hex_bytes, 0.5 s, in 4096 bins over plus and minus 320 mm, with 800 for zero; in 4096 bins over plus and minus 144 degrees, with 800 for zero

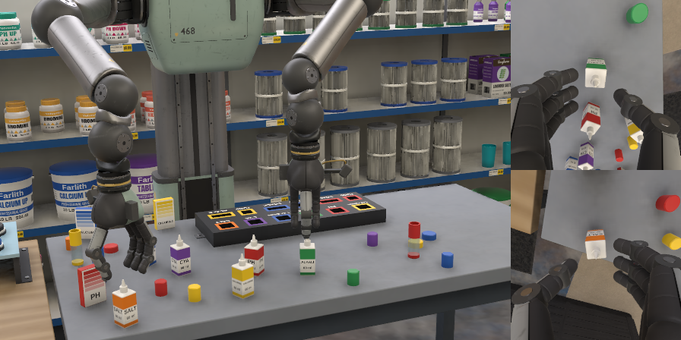R -257 495 1230, 1 100 -1, 70 0 71, 44, tips 0 -32 145, 23 30 146, 0 30 146, -23 30 146. L 93 499 1445, 0 100 0, -4 0 -100, 43, tips 0 31 145, 23 -29 147, 0 -29 147, -23 -29 147. Base. Camera 608, -1 25 97, 100 3 0

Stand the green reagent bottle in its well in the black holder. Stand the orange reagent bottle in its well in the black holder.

8067FE9467FF7FF7F9C2880083D8008007CA8008007CA8008007CA8008077FE944800800800C1F8007C7801800829800800829800800829800800800800
